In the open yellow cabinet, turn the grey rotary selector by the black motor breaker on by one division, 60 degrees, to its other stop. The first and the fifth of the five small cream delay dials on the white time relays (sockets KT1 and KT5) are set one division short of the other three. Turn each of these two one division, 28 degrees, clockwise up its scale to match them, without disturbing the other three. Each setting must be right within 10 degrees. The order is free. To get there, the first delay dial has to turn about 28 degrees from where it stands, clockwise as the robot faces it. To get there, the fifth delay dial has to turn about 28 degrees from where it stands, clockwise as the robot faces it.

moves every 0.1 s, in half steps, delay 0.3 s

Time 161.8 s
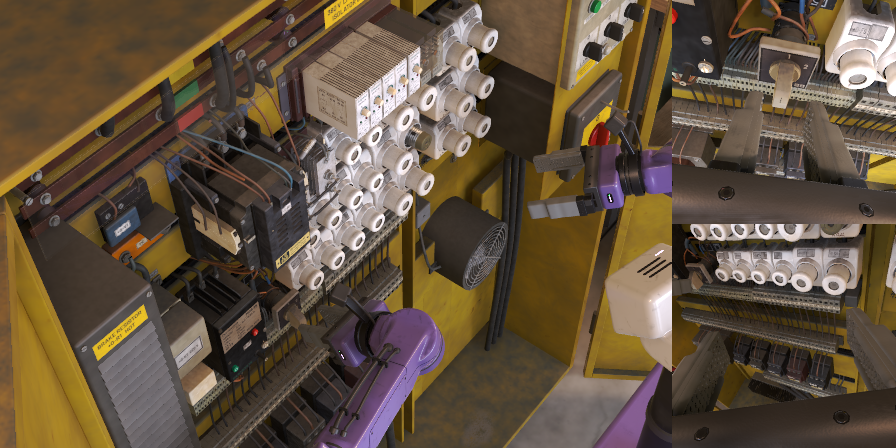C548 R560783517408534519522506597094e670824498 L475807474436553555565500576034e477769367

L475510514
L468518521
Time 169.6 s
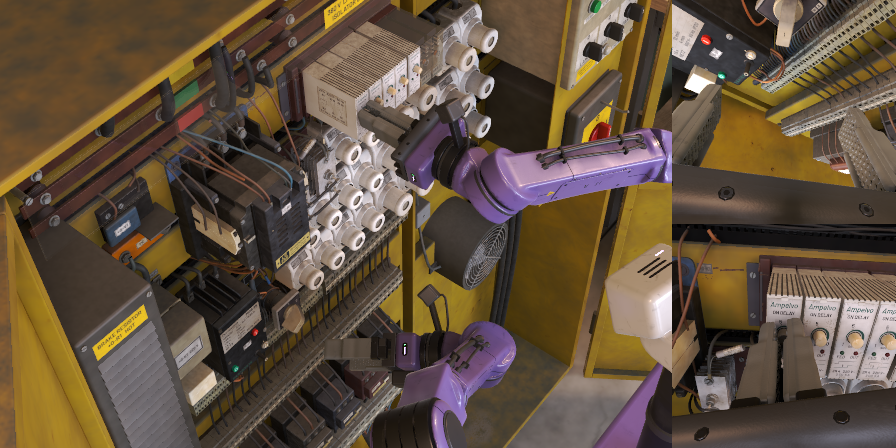C548 R498728503425499566564478573008e615750494 L484813463406526521532587538094e509749389

R500500500455500539500
R500500500468500529500
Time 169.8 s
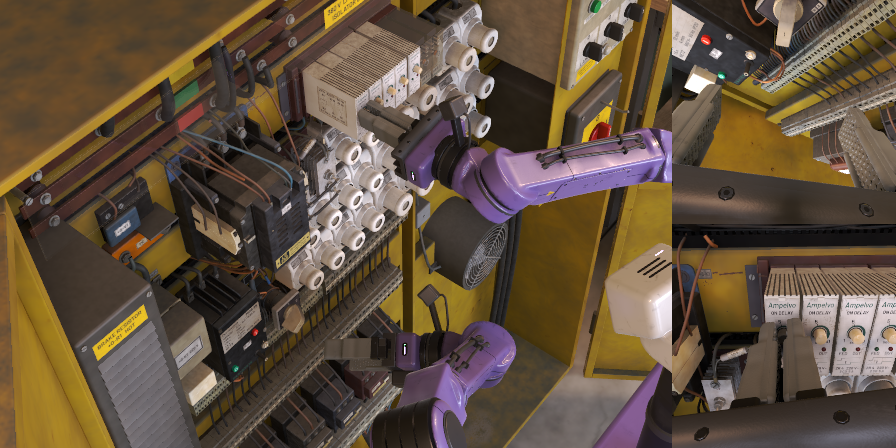C548 R498728503425500566566491575008e615751495 L484813463406526521532587538094e509749389

R500500500480500518500
hold
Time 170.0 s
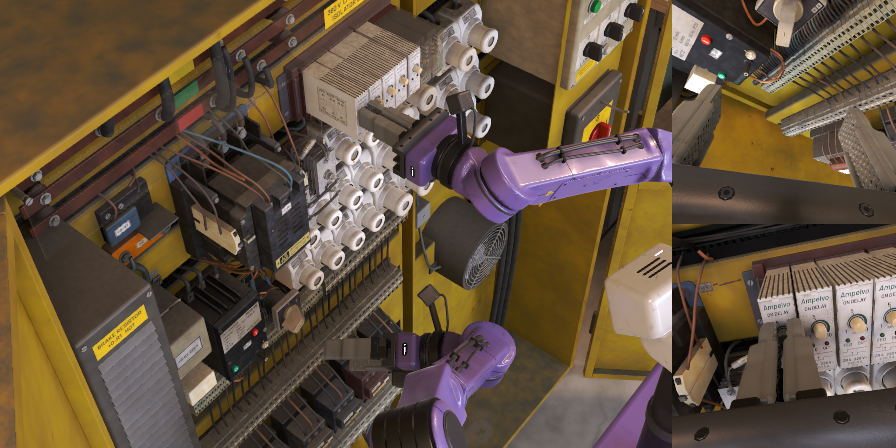C548 R498728503425500566566508575008e614752496 L484813463406526521532587538094e509749389

hold
hold
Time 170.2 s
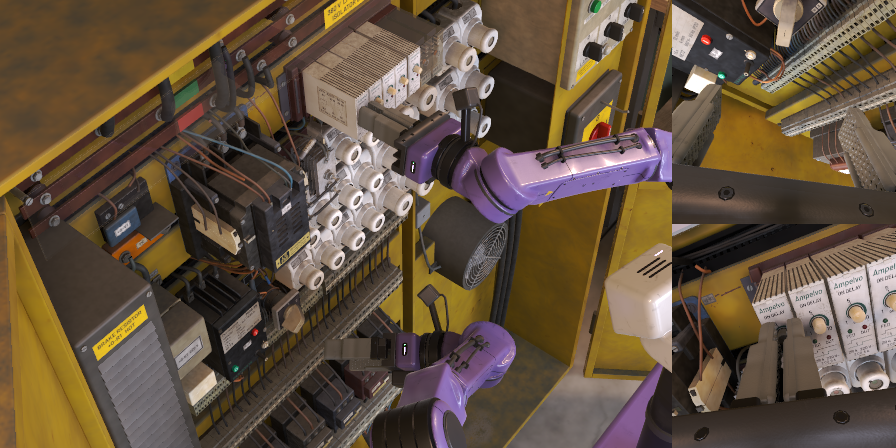C548 R498728503425500566565521573008e614753496 L484813463406526521532587538094e509749389

hold
R500500500500500500510
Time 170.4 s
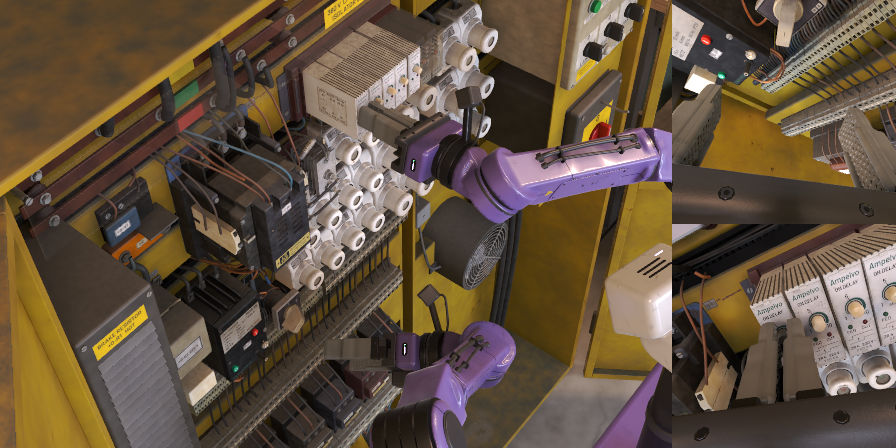C548 R498728503425500566564524573008e613753496 L484813463406526521532587538094e509749389

R500500500500500500509
hold
hold
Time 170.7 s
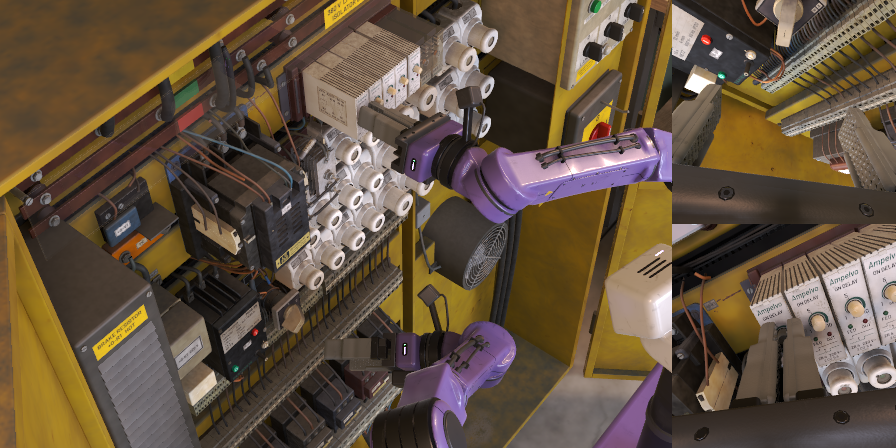C548 R498728503425500566564524573008e613753496 L484813463406526521532587538094e509749389

R507498493
R520500482
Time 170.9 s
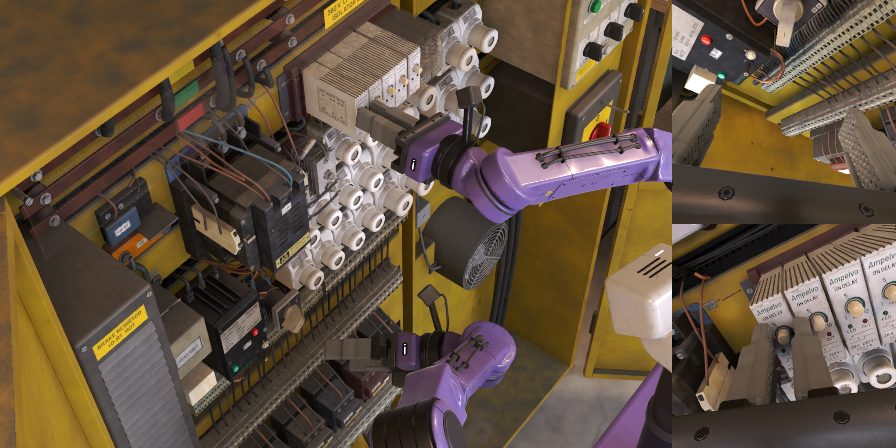C548 R498728503425500566564524573017e613753496 L484813463406526521532587538094e509749389

R534500480506500495500
R547500489516500487500
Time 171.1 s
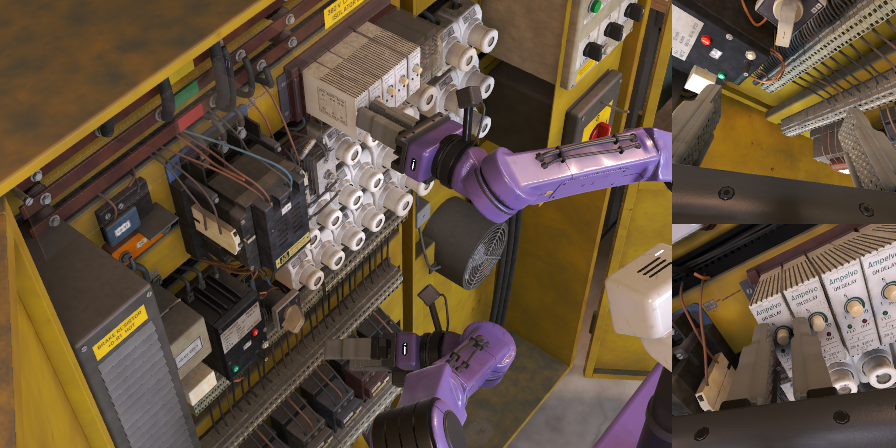C548 R498728503425500566564524573017e614753496 L484813463406526521532587538094e509749389

R561498514525500478500
R576500546532500471500
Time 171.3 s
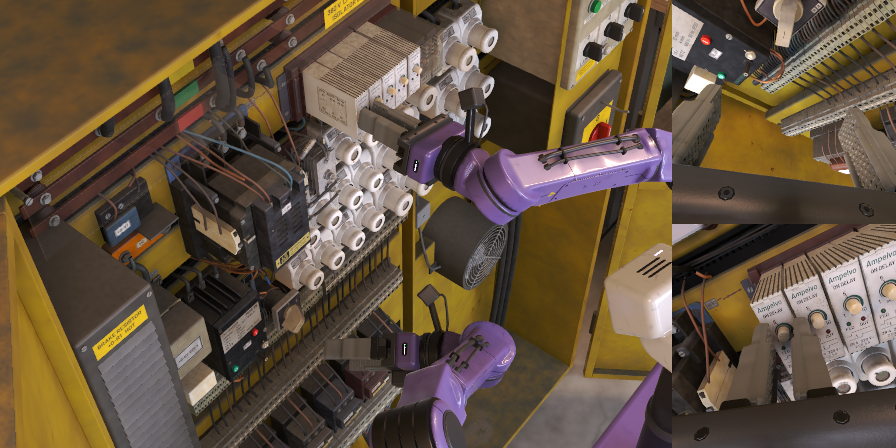C548 R500728501425500566564523573017e615753496 L484813463406526521532587538094e509749389

R582500575535500468500
R584502593536500466500
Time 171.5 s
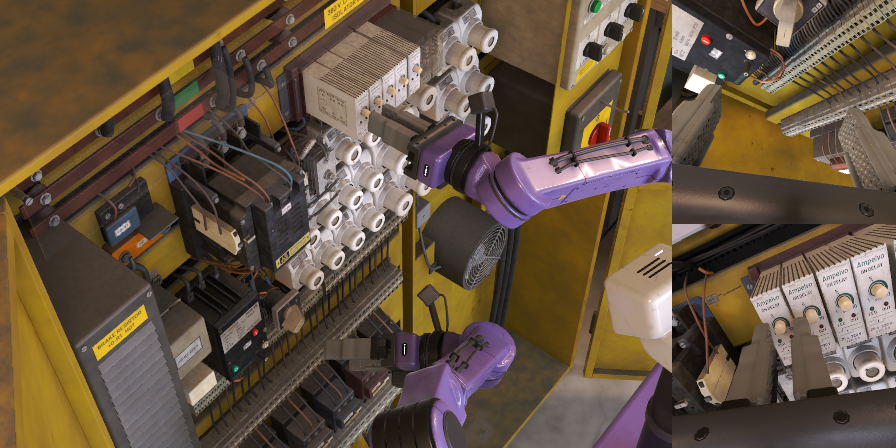C548 R504728501425499566565516574017e619753497 L484813463406526521532587538094e509749389

R570502595535500468500
R548502585532500471500
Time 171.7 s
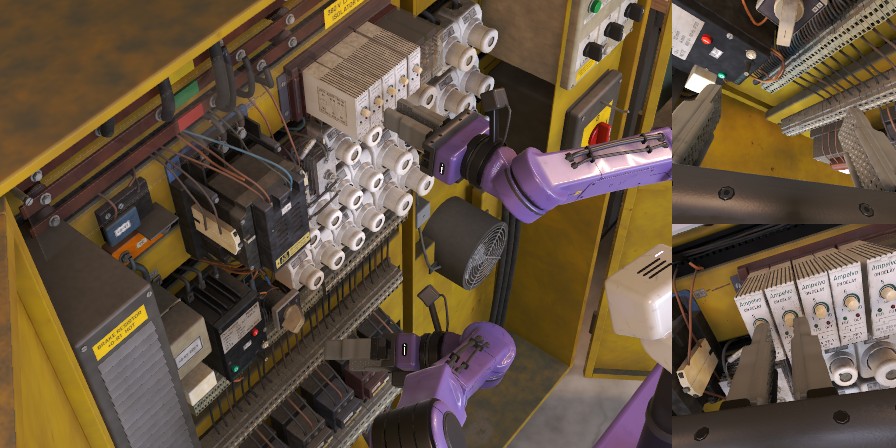C548 R510728506425499566566503575017e626755499 L484813463406526521532587538094e509749389

R520500565525500478500
R497500547
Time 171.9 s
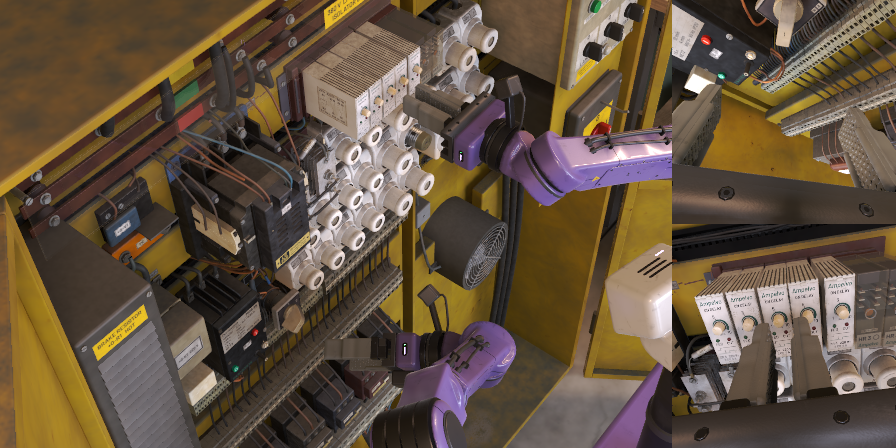C548 R516728514425500566566490575017e632759501 L484813463406526521532587537094e509749389

R483500532
R480500522
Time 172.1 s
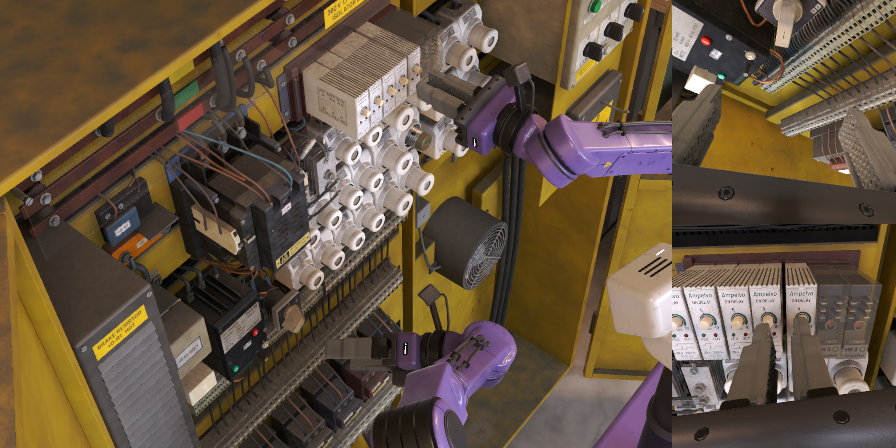C548 R519728520425500566564480574017e635762503 L484813463406526521532587537094e509749389

R484500513
hold
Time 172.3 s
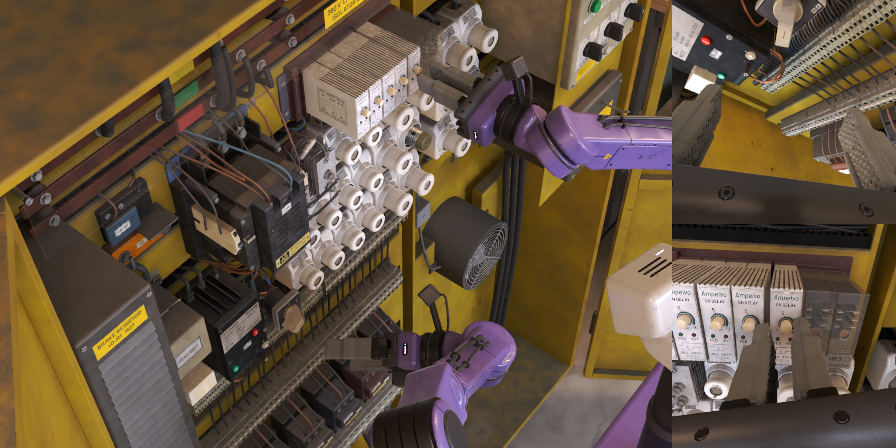C548 R518728523425500566564476573017e635762503 L484813463406526521532587538094e509749389

hold
hold
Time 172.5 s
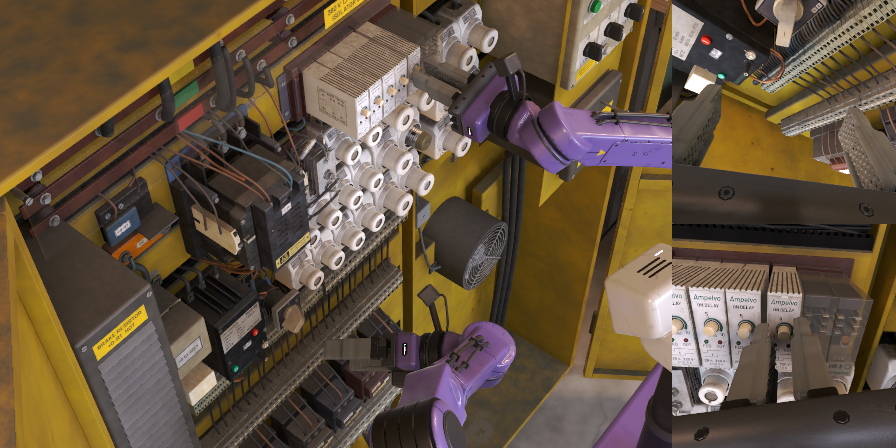C548 R517728524425500566564476573017e634762503 L484813463406526521532587538094e509749389

hold
R500498500500500500483
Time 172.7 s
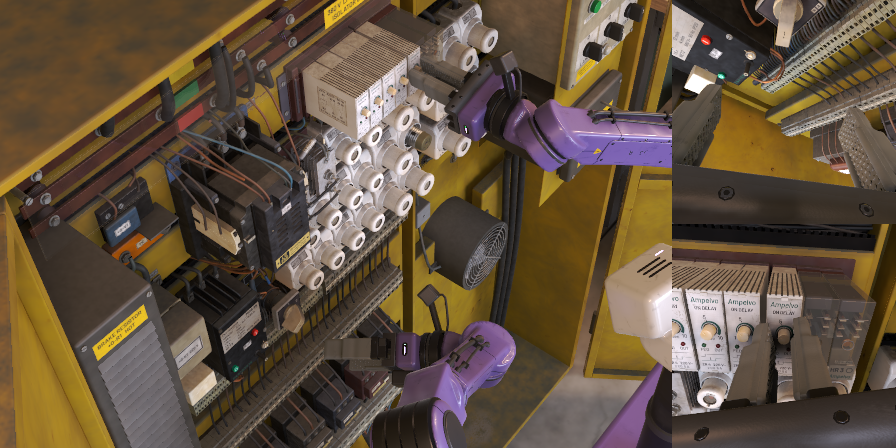C548 R516728524425500566564476573017e633762503 L484813463406526521532587538094e509749389

hold
hold
hold
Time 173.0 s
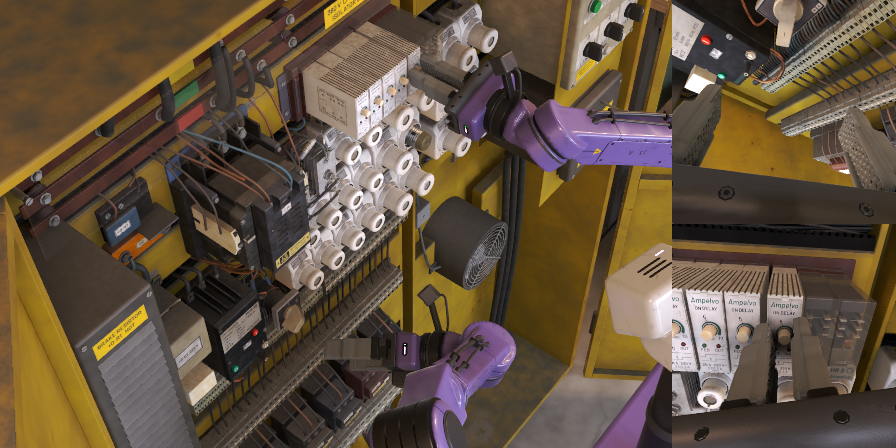C548 R516728524425500566564476573015e633762503 L484813463406526521532587538094e509749389

R500500500494500505500
R500500500480500518500
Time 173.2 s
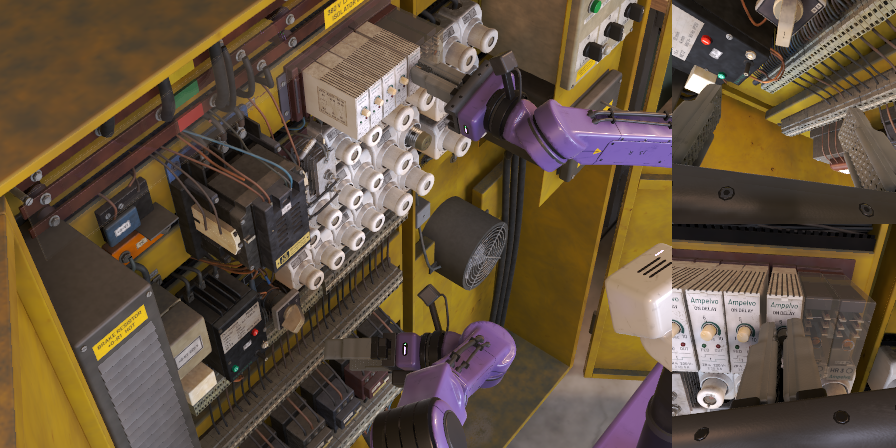C548 R516728524425500566564476573008e633762503 L484813463406526521532587538094e509749389

R500500500465500532500
R500500500454500541500
R500500500450500543500
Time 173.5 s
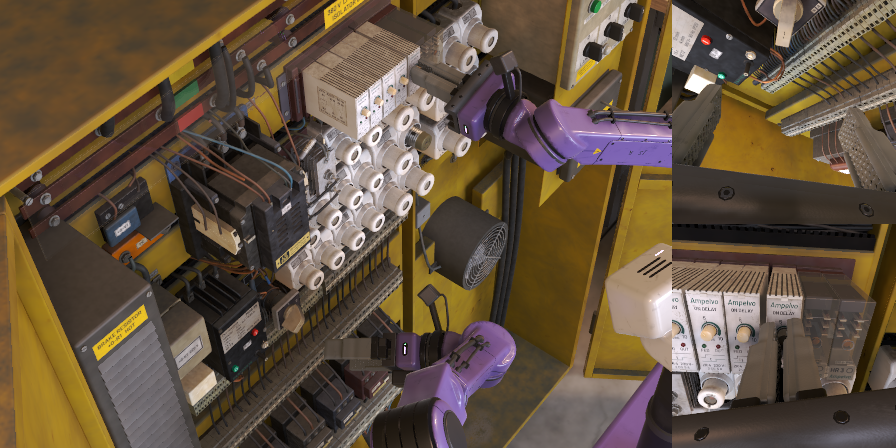C548 R516728524425500566565480574008e633762503 L484813463406526521532587538094e509749389

R500500500455500539500
R500500500465500529500
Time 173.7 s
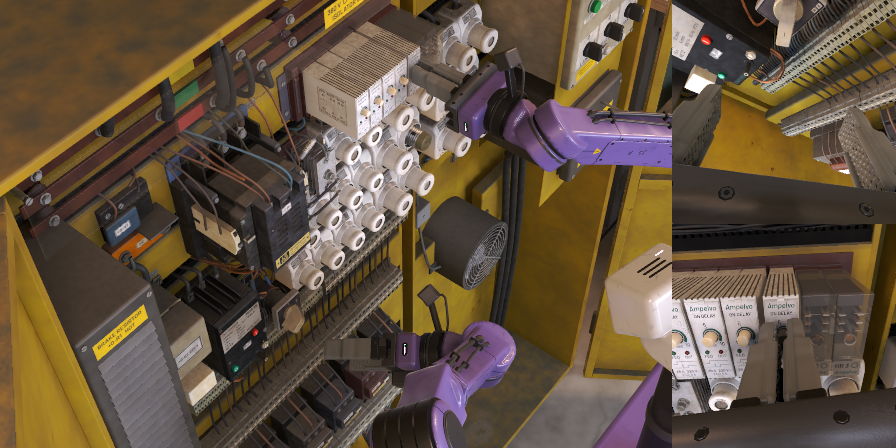C548 R516728524425500566566500575008e633763504 L484813463406526521532587538094e509749389

hold
hold
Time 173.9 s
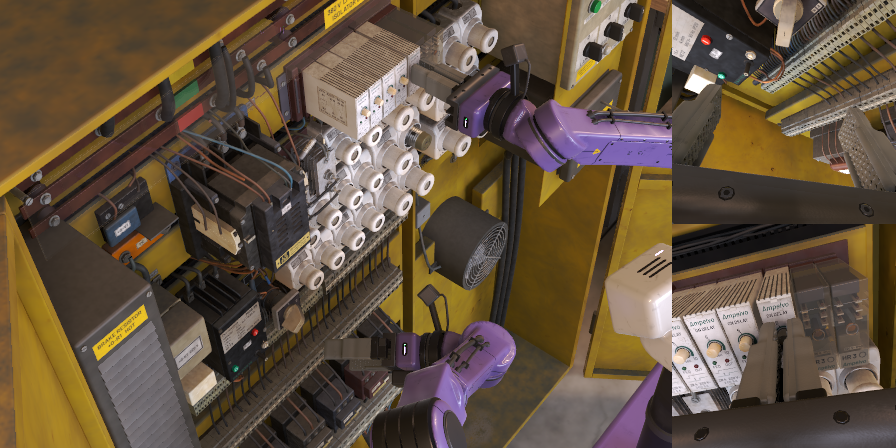C548 R516728524425500566565513575008e632764505 L484813463406526521532587538094e509749389

hold
hold
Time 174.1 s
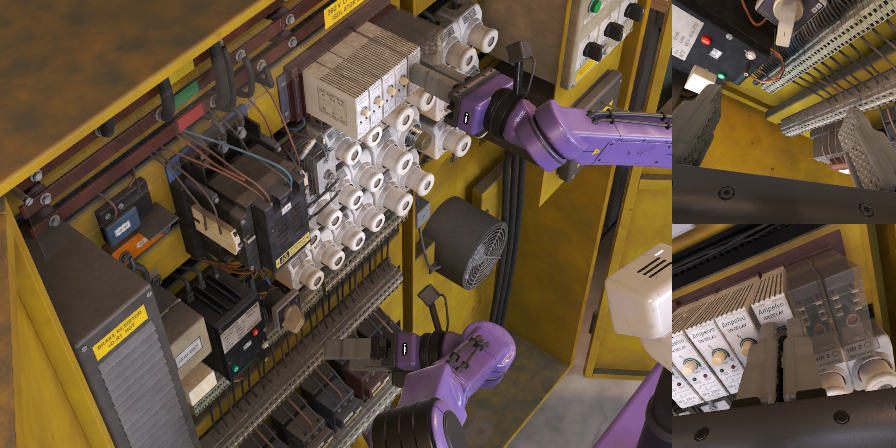C548 R516728524425500566564522573008e632764505 L484813463406526521532587538094e509749389

R500500500500500500510
R500500500500500500509
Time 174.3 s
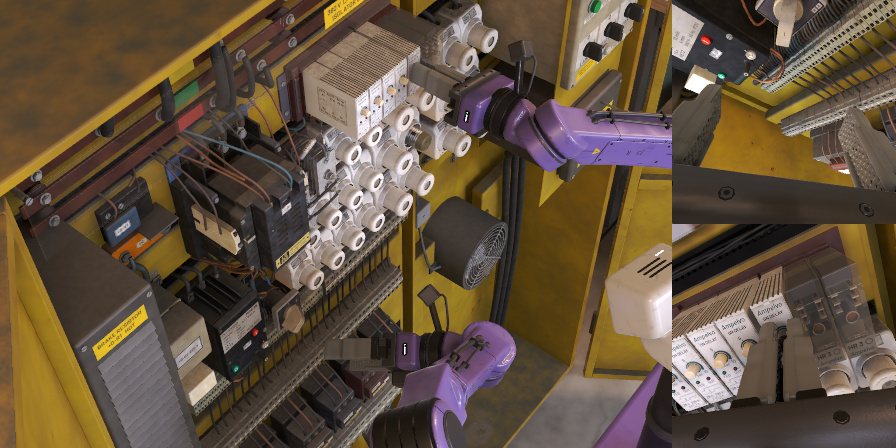C548 R516728524425500566564524573008e632764505 L484813463406526521532587538094e509749389

hold
hold
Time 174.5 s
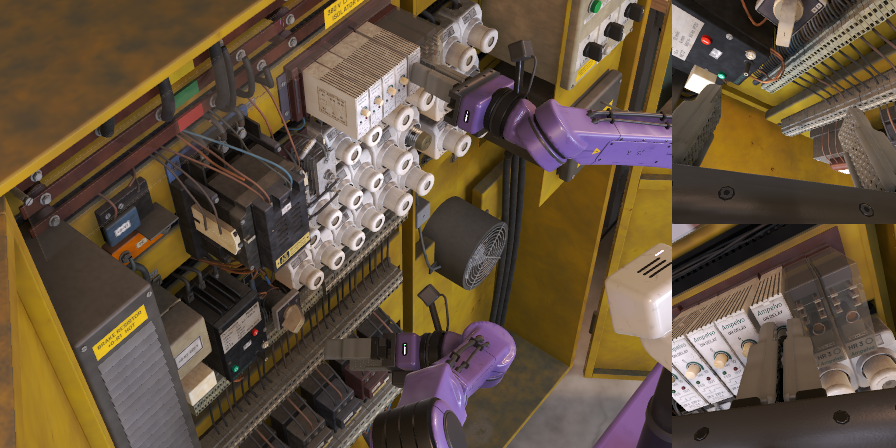C548 R516728524425500566564524573009e632764505 L484813463406526521532587538094e509749389

R502498497
R515498486
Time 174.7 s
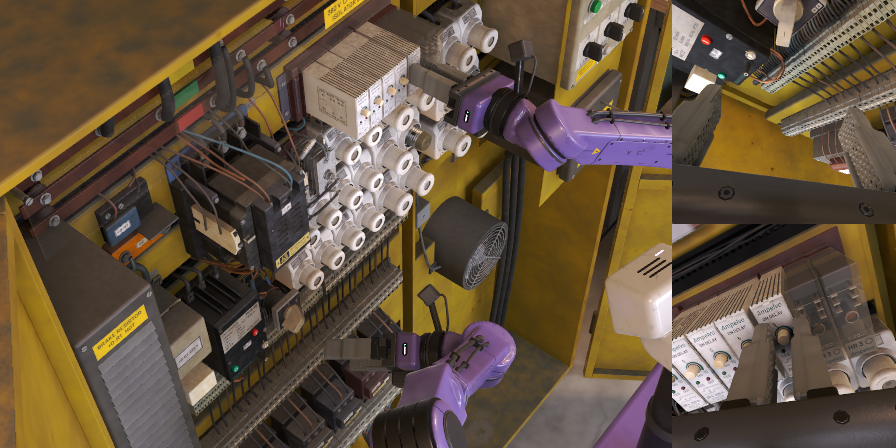C548 R516728525425500566564524573017e632764505 L484813463406526521532587538094e509749389

R528500473
R537504468497496493500
R542508468493492485500
R549516476487488474500
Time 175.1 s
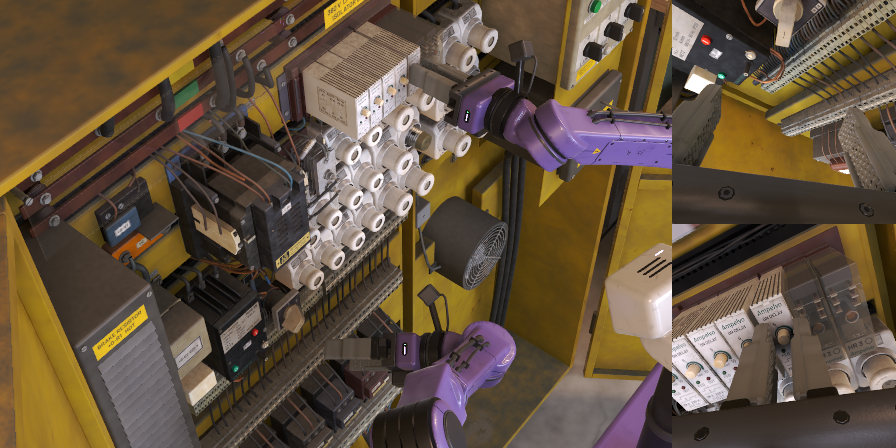C548 R517728524425500566564524573017e633764505 L484813463406526521532587538094e509749389

R556526483484484467540
R562536492481480460540
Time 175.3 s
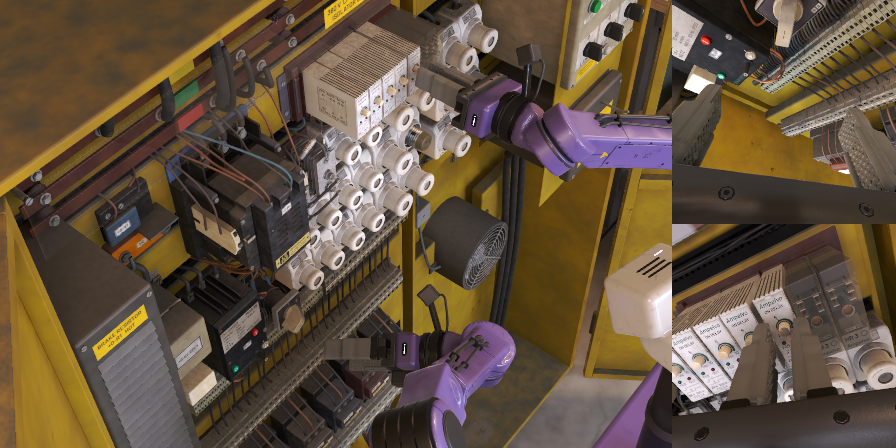C548 R520729521424501565564523573017e635765505 L484813463406526521532587538094e509749389

R565542501481478460540
R564548510480478459537
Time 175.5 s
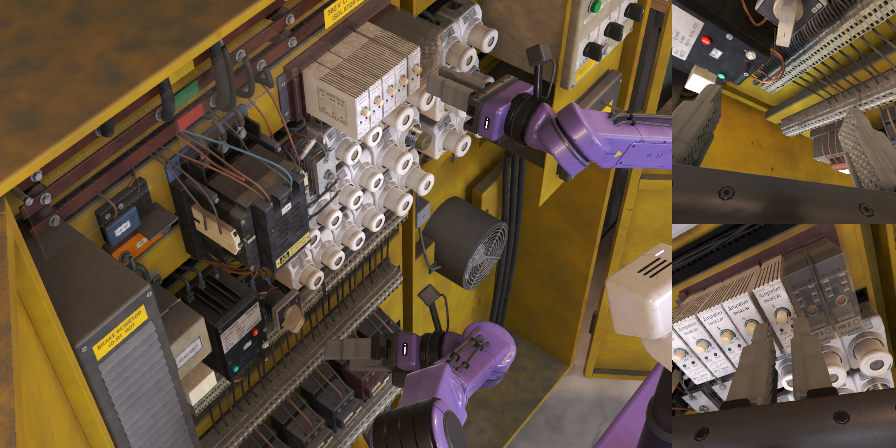C548 R524730519423509563563522575022e638765505 L484813463406526521532587538094e509749389

R562548516481478460500
R549544517482482466500e516522509
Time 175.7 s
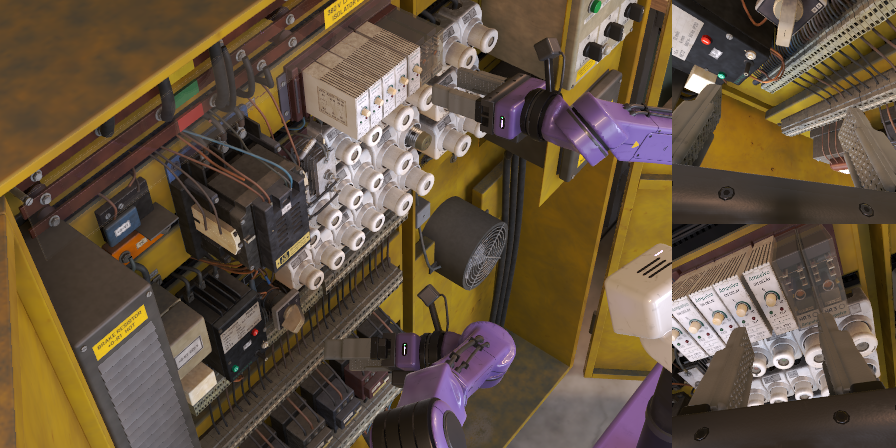C548 R529733518421520558561519577071e642767505 L484813463406526521532587538094e509749389

R539534515487486474500e506518509
hold
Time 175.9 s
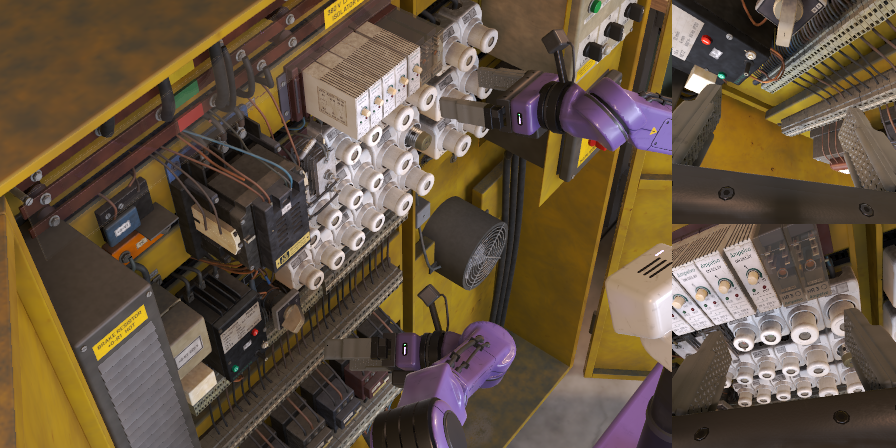C548 R534736519421531552558516579094e644769505 L484813463406526521532587538094e509749389

R511510505496496492500
hold
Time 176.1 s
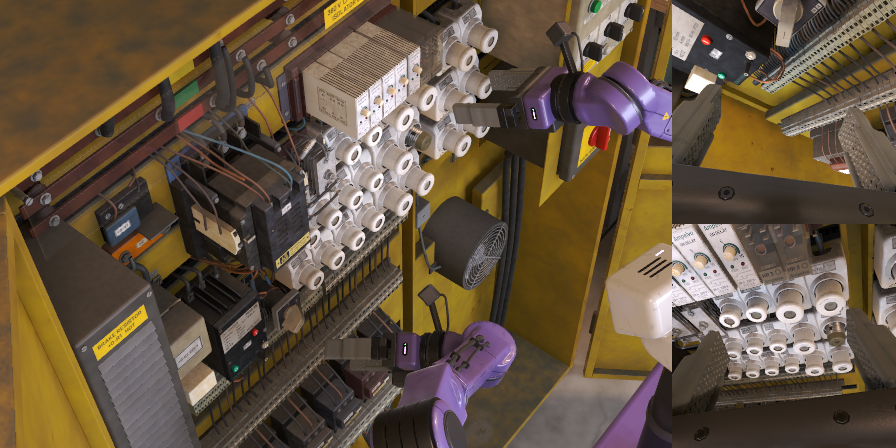C548 R538740521421541546556515582094e645771506 L484813463406526521532587538094e509749389

hold
hold
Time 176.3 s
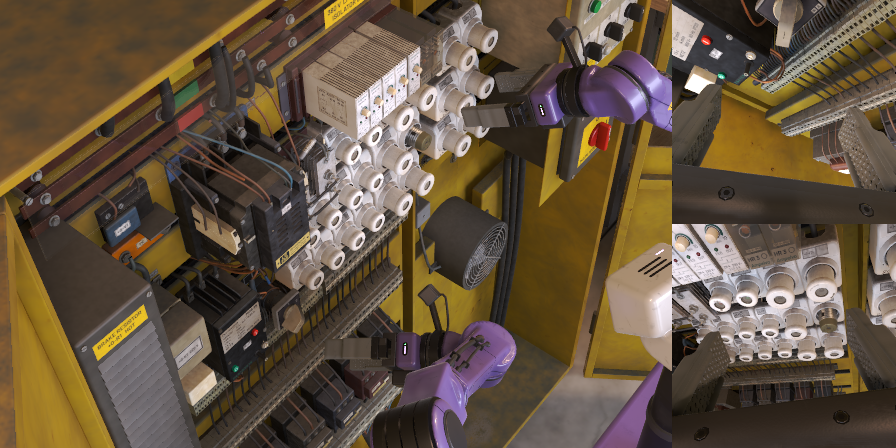C548 R540742522422545544554514583094e645772506 L484813463406526521532587537094e509749389

hold
hold
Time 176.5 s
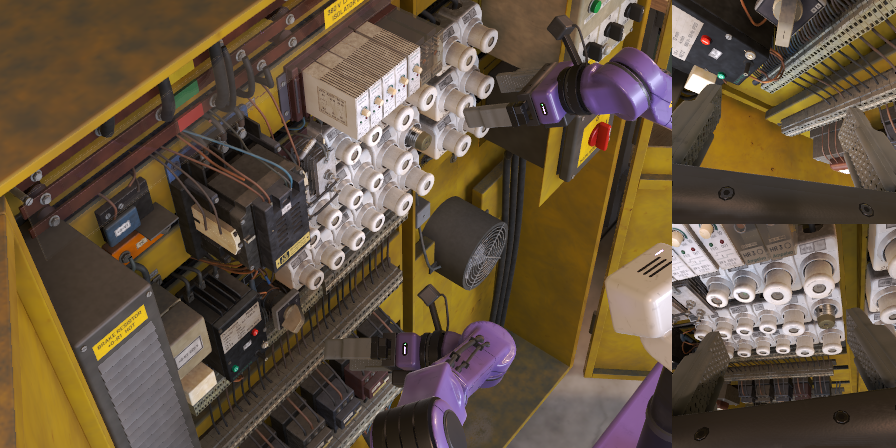C548 R540742522422546543554514583094e645772506 L484813463406526521532587537094e509749389

hold
hold
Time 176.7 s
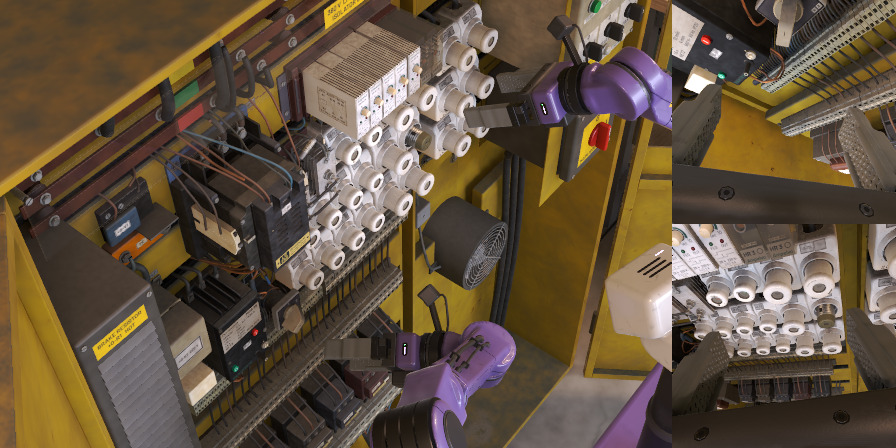C548 R540742522422546543554514583094e645772506 L484813463406526521532587538094e509749389

hold
hold
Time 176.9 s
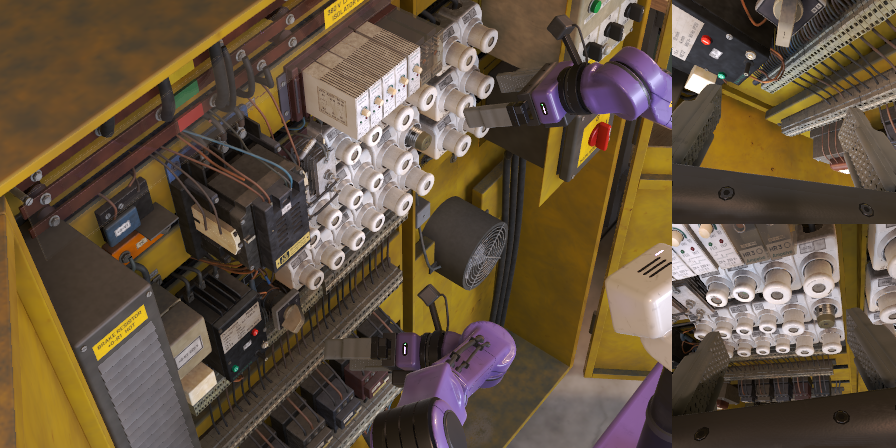C548 R540742522422546543554514583094e645772506 L484813463406526521532587538094e509749389

hold
hold
